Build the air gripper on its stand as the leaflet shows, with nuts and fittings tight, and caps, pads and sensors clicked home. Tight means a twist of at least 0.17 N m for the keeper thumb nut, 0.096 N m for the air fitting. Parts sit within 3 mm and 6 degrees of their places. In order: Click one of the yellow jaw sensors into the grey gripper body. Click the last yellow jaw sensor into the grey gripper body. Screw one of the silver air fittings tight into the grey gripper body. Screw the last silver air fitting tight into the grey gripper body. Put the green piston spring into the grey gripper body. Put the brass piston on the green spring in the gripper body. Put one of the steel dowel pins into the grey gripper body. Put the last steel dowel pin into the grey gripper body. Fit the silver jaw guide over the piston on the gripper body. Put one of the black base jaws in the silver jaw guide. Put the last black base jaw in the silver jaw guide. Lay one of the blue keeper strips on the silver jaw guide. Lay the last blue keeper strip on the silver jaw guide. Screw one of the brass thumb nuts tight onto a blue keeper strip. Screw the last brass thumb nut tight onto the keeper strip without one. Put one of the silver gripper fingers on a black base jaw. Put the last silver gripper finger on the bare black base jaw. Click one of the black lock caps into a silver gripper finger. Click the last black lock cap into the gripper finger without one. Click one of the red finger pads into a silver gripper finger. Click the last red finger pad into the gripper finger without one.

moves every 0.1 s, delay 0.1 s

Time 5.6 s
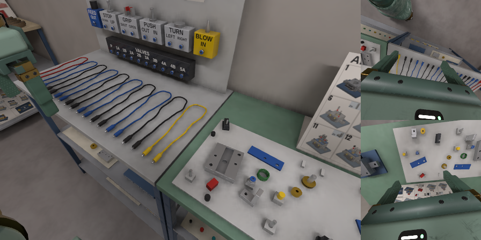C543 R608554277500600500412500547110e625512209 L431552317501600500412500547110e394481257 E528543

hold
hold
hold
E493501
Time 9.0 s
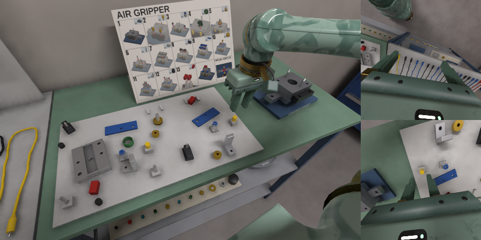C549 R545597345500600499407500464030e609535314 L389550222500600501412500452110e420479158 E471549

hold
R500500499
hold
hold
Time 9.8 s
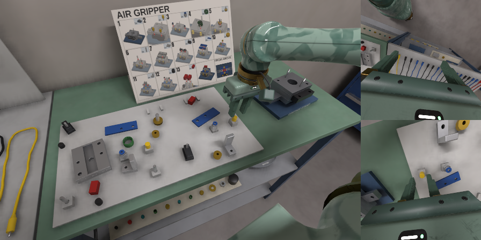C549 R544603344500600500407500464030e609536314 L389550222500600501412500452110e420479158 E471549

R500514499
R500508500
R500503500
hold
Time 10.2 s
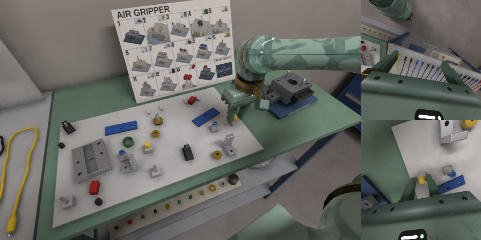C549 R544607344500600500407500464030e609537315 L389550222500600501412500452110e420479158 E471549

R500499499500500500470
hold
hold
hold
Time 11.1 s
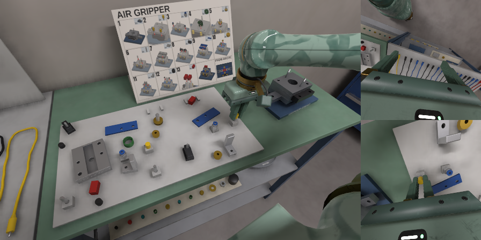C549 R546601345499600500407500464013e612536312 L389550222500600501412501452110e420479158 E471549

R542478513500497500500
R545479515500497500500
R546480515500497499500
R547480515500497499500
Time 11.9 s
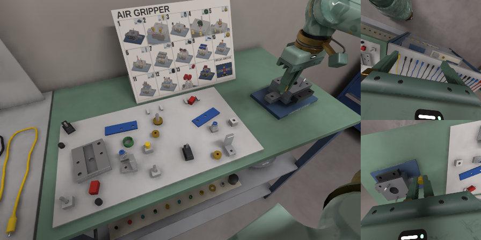C549 R585582358499600500410499456013e623539296 L389550222500600501412501452110e420479158 E471549

R540490513
R533500511500498499500e501505499 Le500500500
R519509507
R507514503
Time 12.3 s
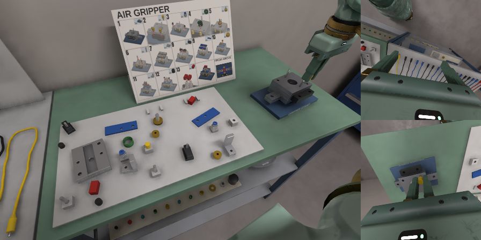C549 R598581362499600500411499453013e623540296 L389550222500600501412500452110e420479158 E471549

R502511500
hold
hold
hold
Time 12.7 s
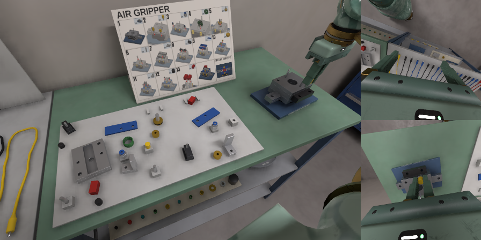C549 R599584362500600500412500453013e624540295 L389550222500600501412500452110e420479158 E471549

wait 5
R499506500
R499513500
R499516500
R499515500
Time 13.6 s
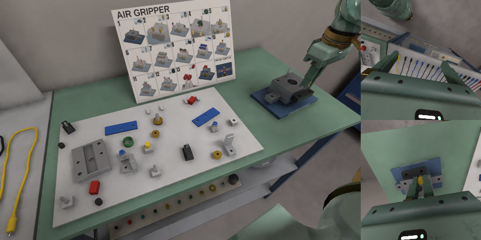C549 R599589362500600500412500453013e624541295 L389550222500600501412500452110e420479158 E471549

R499515500
R499514500
R499511500
R500511500
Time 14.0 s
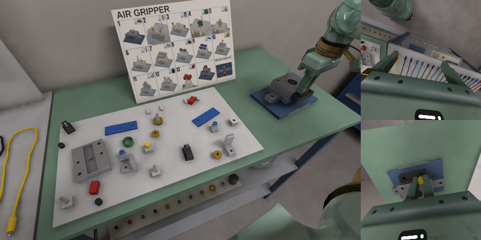C549 R599593363500600501412501453013e624541295 L389550222500600501412501452110e420479158 E471549

R500512500
hold
hold
hold
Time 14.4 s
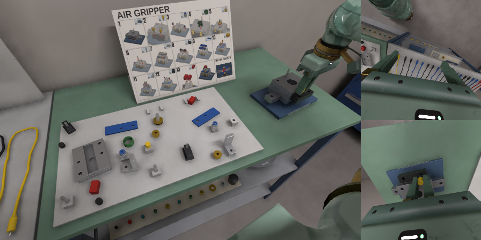C549 R599594363500600501412501453013e624541295 L389550222500600501412501452110e420479159 E471549

R500506499
R500504499
R500502499
R500500499
hold
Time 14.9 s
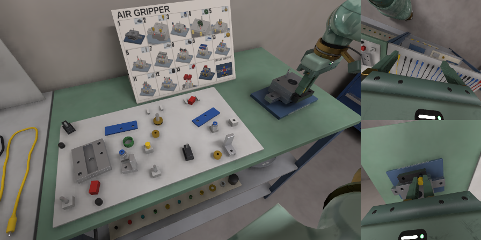C549 R598594362500600500412500453013e624541295 L389550222500600501412500452110e420479158 E471549

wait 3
R501500500
hold
R500500501
hold
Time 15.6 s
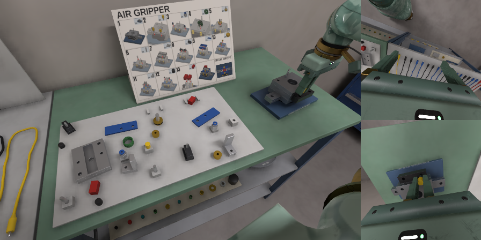C549 R599594363500600500412500453013e624541295 L389550222500600501412500452110e420479158 E471549

hold
R499501500
hold
R499501499
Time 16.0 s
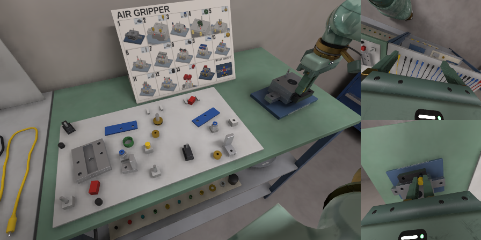C549 R598594363500600500412500453013e624541295 L389550222500600501412500452110e420479158 E471549

hold
hold
R500501498
hold
hold
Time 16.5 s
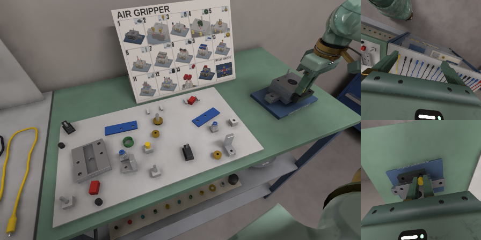C549 R598594362500600500412500453013e624541295 L389550222500600501412500452110e420479158 E471549

R501501499
hold
R502501500
hold
R502501501
R501501501
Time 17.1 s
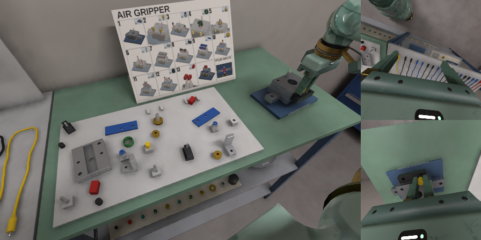C549 R599594363500600500412500453013e624541295 L389550222500600501412500452110e420479158 E471549

R500501501
hold
R499501501
hold
R499502500
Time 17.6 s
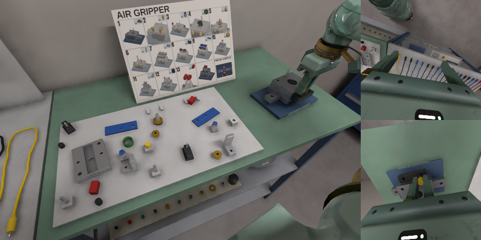C549 R598594363500600500412500453013e624541295 L389550222500600501412500452110e420479158 E471549

hold
R498502499
hold
R499502498
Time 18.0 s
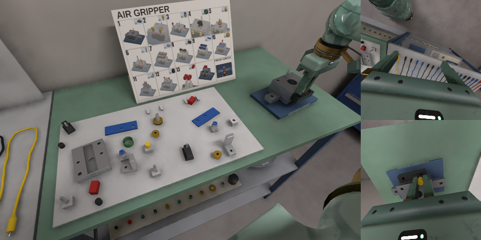C549 R598594363501600500412501453013e624541295 L389550222500600501412500452110e420479158 E471549

R500505499
R501508500
hold
hold
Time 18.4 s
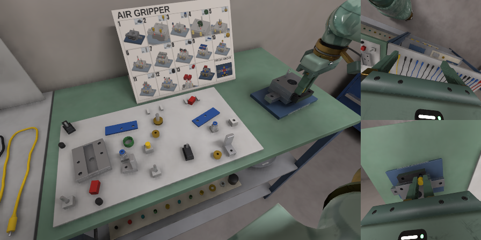C549 R598594363500600501412500453013e624541296 L389550222500600501412501452110e420479159 E471549

hold
R501505500
R501501500
hold
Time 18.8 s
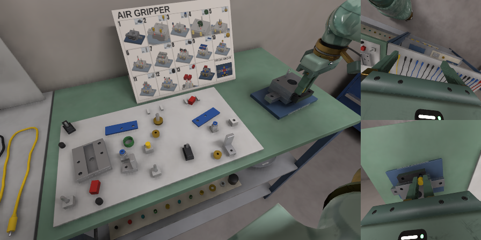C549 R598594363500600500412500453013e624541295 L389550222500600501412501452110e420479158 E471549

hold
hold
hold
hold
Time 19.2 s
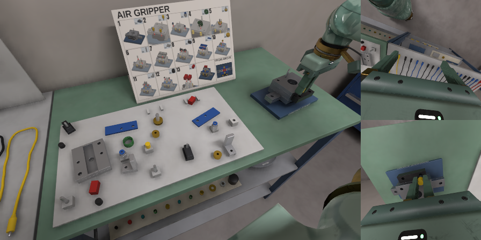C549 R598594363500600500412500453013e624541295 L389550222500600501412500452110e420479158 E471549

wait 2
R501501498
R502501496
R501503496
R501504498
hold
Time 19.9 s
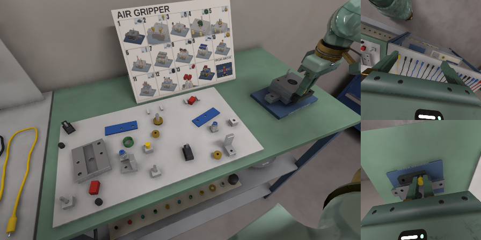C549 R598595362500600500412500453013e624541294 L389550222500600501412500452110e420479158 E471549

hold
hold
R500504500
R500508500
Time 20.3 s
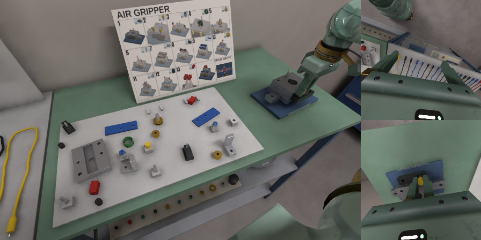C549 R599595362500600500412500453013e624541294 L389550222500600501412500452110e420479158 E471549

R501509500
R501509500
R501512499
R501515499
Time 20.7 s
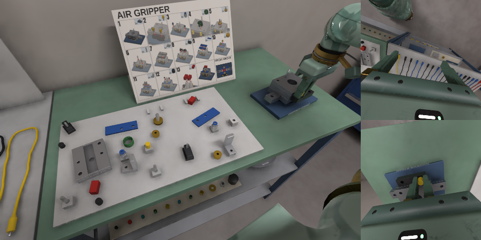C549 R599597362500600501412501453013e624541295 L389550222500600501412501452110e420479159 E471549

R501516499
hold
R501512499
R501509499
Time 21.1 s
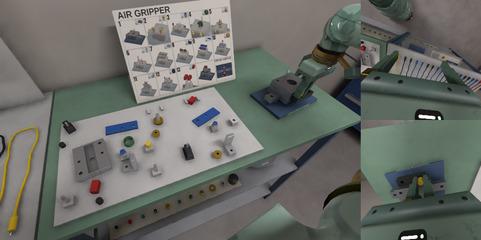C549 R599597362501600500412501453013e624541295 L390550222500600501412501452110e420479159 E471549

R501505499
R501502499
R501501499
hold
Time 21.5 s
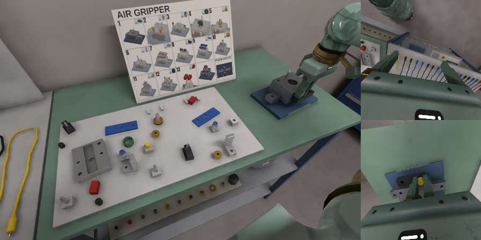C549 R599597362500600500412500453013e624541294 L389550222500600501412500452110e420479158 E471549

hold
R500497500
R500493500
R500490500
R500491499
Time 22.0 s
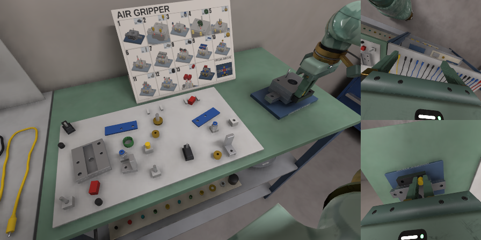C549 R599595362500600500412500453013e624541294 L389550222500600501412500452110e420479158 E471549

hold
R500498500
hold
hold
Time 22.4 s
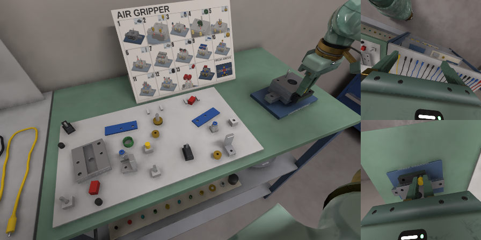C549 R599593362500600500412500453013e624541294 L389550222500600501412500452110e420479158 E471549

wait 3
R500500500
hold
hold
R500503500
R499506500
hold
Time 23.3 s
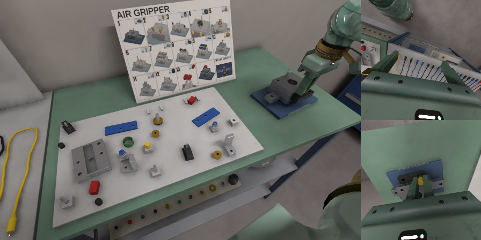C549 R598595362500600500412500453013e624541294 L389550222500600501412500452110e420479158 E471549

hold
hold
R500503500
R500507500
R500508500
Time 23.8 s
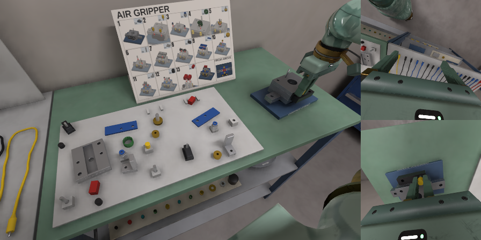C549 R598596362500600500412500453013e624541294 L389550222500600501412500452110e420479158 E471549

R500508500
R500509500
R500513500
R501516500
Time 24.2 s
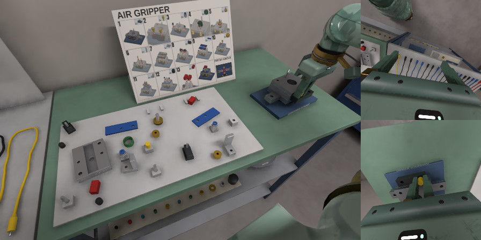C549 R599597362501600501412501453013e624541295 L389550222500600501412501452110e420479159 E471549

R501519500
R501520500
R501519500
R501515500
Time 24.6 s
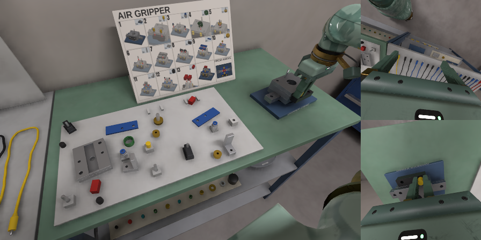C549 R599597363501600500412501453013e624541296 L390551223500600501412501452110e420479159 E471549

R500510500e500505497
R500506500
R500502500
R500501500
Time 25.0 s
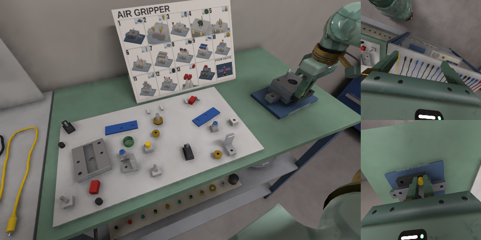C549 R599597362501600500412501453013e624541294 L390550222500600501412501452110e420479158 E471549

hold
hold
R500497500
R500493500
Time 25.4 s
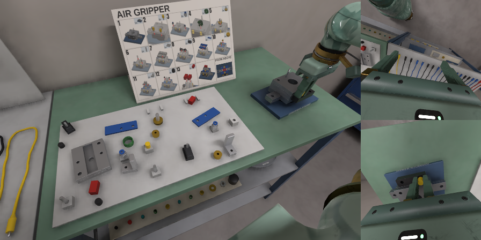C549 R599596361500600500412500453013e624541294 L390550222500600501412500452110e420479158 E471549

R500491500
R500491500
R500494500
hold
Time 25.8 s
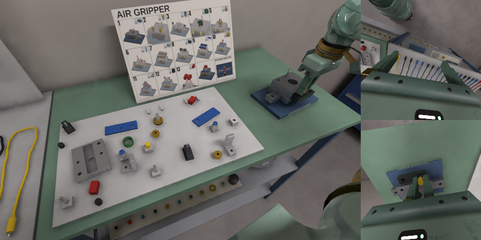C549 R599593362500600500412500453013e624541294 L390550222500600501412500452110e420479158 E471549

R500500499
hold
hold
hold
R500503500
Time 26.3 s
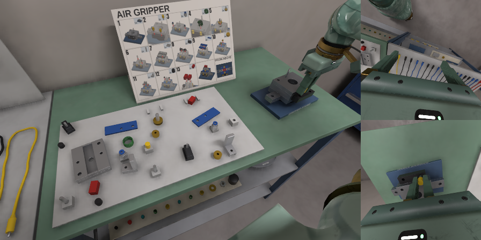C549 R598593361500600500412500453013e624541294 L390550222500600501412500452110e420479158 E471549

R500506499
hold
R500502499
hold
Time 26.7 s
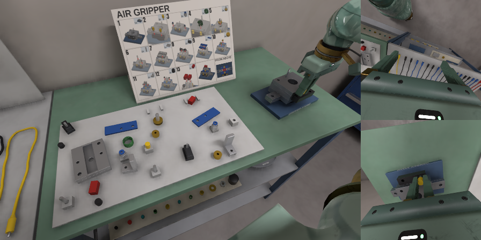C549 R598595361500600500412500453013e624541294 L390550222500600501412500452110e420479158 E471549

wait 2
R500504499
R500507499
R500509499
R500509500
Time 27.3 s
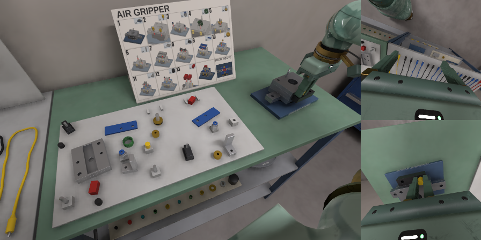C549 R598597361500600500412500453013e624541294 L390550222500600501412500452110e420479158 E471549

R500511499
R501515500
R501519499
R501522499
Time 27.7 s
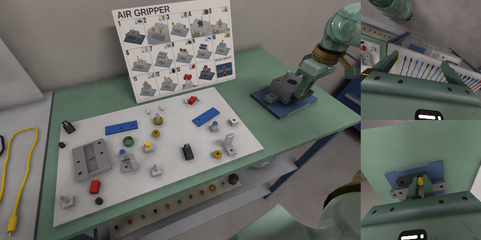C549 R599597362501600501412501453013e624541295 L390550222500600501412501452110e420479159 E471549

R501523499
R502503503500500500500
hold
hold
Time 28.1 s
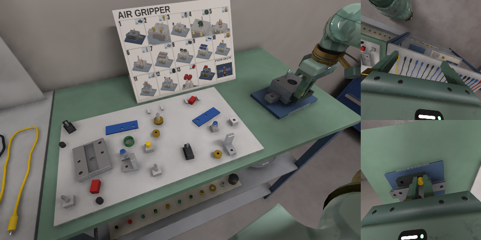C549 R599596362501600500412500453013e624541294 L390550222500600501412501452110e420479158 E471549

R501503502
hold
R501502502
R501501501
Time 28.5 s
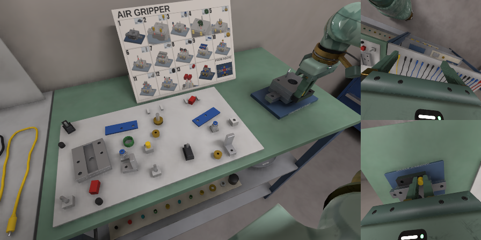C549 R599597362501600500412501453013e624541294 L390550222500600501412501452110e420479158 E471549

hold
R501499500
R501496500
R501493500500500501500
R501490499
